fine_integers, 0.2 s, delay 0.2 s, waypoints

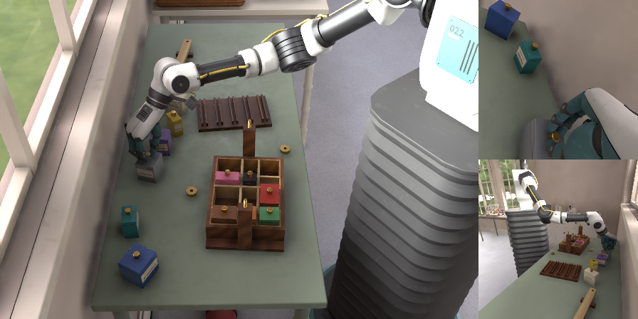R 495 -527 77, 4 1 -100, 99 15 4, 8, tips 15 34 124, 24 56 125, 6 57 125, -10 40 64, -21 39 58. Base. Camera 899 412 1030, -43 -57 -70, -80 60 0
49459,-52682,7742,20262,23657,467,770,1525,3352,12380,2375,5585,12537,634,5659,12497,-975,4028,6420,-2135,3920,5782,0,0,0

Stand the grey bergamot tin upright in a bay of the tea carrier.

49459,-52682,10742,20272,23658,570,0,1587,3784,12277,2366,5322,12450,624,5385,12370,-975,4028,6120,-2041,4020,5514,76,63,-8
